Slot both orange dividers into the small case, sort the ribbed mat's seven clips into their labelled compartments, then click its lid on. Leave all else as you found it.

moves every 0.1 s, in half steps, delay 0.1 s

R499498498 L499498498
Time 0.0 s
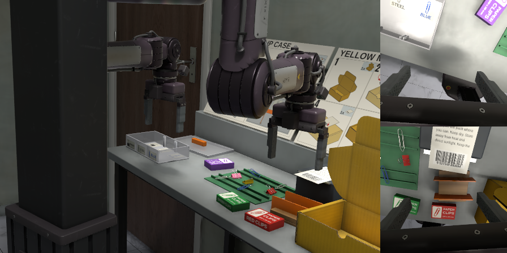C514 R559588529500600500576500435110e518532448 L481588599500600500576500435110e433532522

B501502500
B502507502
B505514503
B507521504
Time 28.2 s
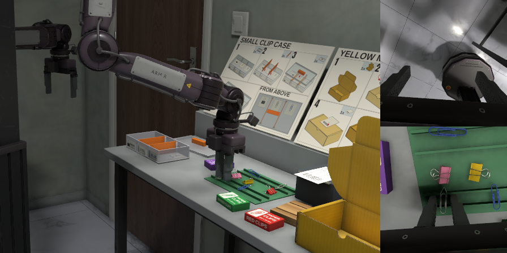C514 R523616577500600500558500419016e443531552 L382588704500600500587500450110e349532620

hold
hold
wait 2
R497472499
R496448502
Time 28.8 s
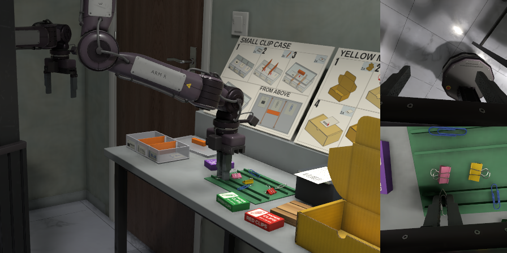C514 R522616577499600500558500419010e443531552 L382588704500600500587500450110e349532620

R488444515
R477452530
R460472554500500500500
R447492572
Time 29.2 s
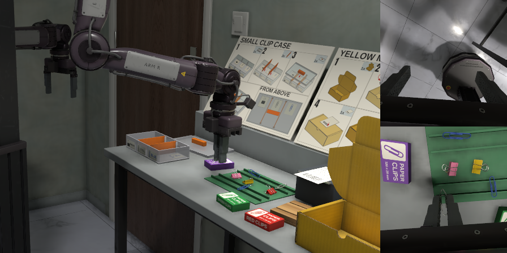C514 R519604582500600500558500418010e437531555 L382588704500600500587500450110e349532620

R440500580
R439500583
R439500583
R439500583
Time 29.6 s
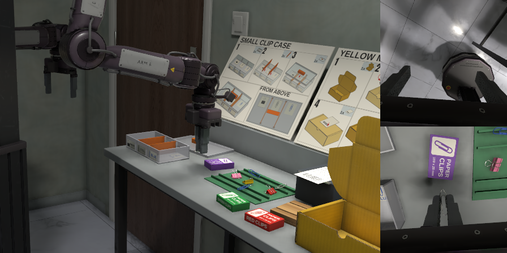C514 R504604603500600499558499418010e435530550 L382588704500600500587500450110e349532620

R439500583
R439500583
R441500582
R438500581
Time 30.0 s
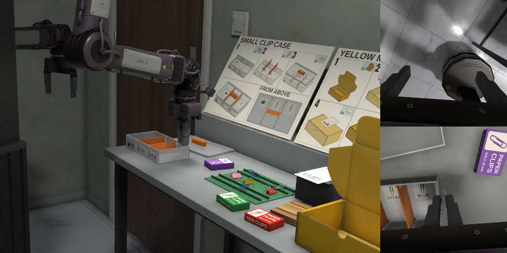C514 R491605622500600499558499418010e439530551 L382588704500600500587500450110e349532620

R441498582
R444500576
R459498557
R473498536502502499500
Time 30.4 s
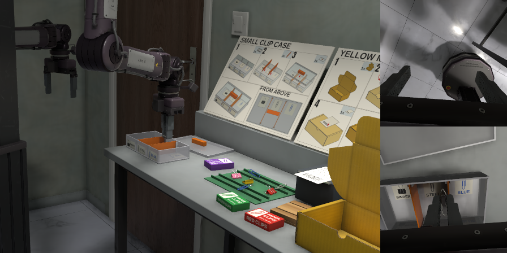C514 R480605637500600499558499418010e444531556 L382588704500600500587500450110e349532620

R486498516
hold
hold
hold
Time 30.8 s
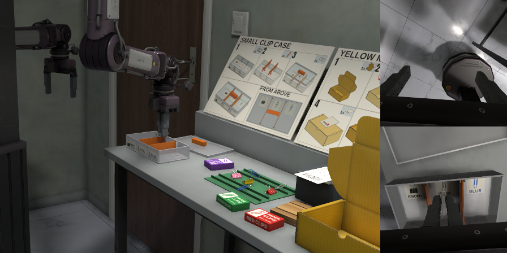C514 R478605641500600500557500418010e445532558 L382588704500600500587500450110e349532620

R497516499
R497532499500498500500
R498542501
R499544498
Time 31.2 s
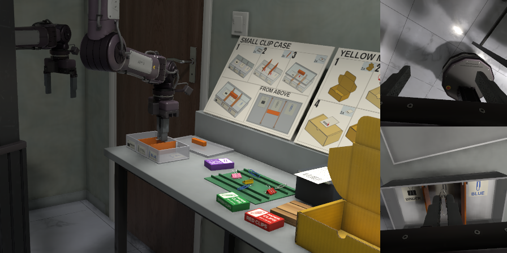C514 R478610641500600500558500418010e445532559 L382588704500600500587500450110e349532620

R499534498
R501520497500500500510
R501508497500500500506
R499502498
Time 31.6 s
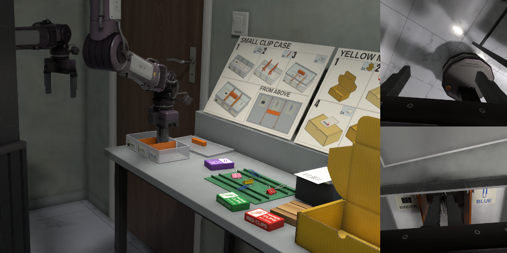C514 R478616641500600499558499418010e446532561 L382588704500600500587500450110e349532620

hold
hold
hold
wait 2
R499470498
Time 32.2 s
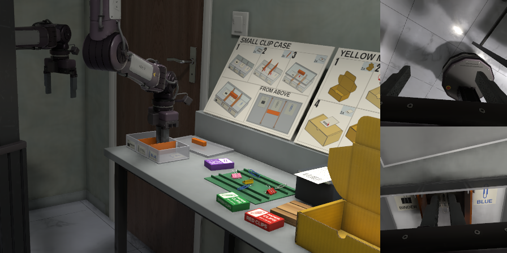C514 R478617641500600500558500418016e446532561 L382588704500600500587500450110e349532620

R501442497500500500508
R507432492500504500500
R515436486500512500500
R531460473500522500500
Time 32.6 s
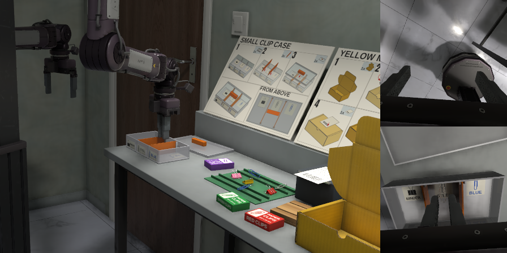C514 R479603640500600500554500416020e444532557 L382588704500600500587500450110e349532620

R548488462500532500500
R554504457500536500500
R557506457500538500500
R555506458500538500500
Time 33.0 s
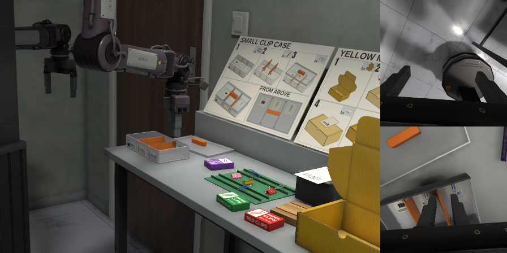C514 R489602632500600500534500406024e442531556 L382588704500600500587500450110e349532620

R554506457500536500500
R554506457500536500500
R554506457500538500500
R556506456499538498500
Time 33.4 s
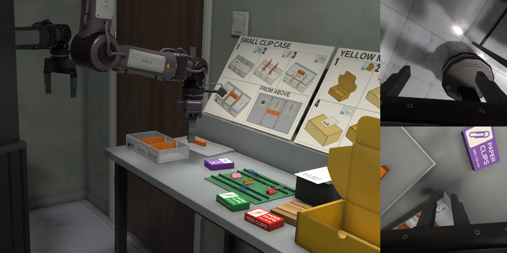C514 R502604623500600500505500400024e440531558 L382588704500600500587500450110e349532620

R556506456499536498500
R554506457500536500500
R554506457500538500500
R554506457499538498500
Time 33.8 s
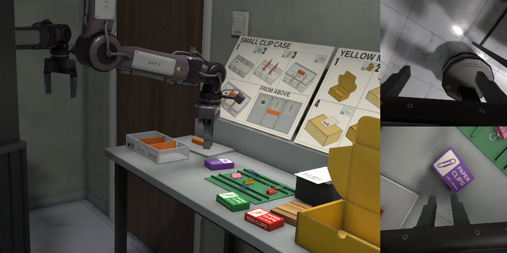C514 R514605613499600500477500403024e441532562 L382588704500600500587500450110e349532620

R555504458499536498500
R556504456500536500500
R554506457500538500500
R554506457499538498500e535498511
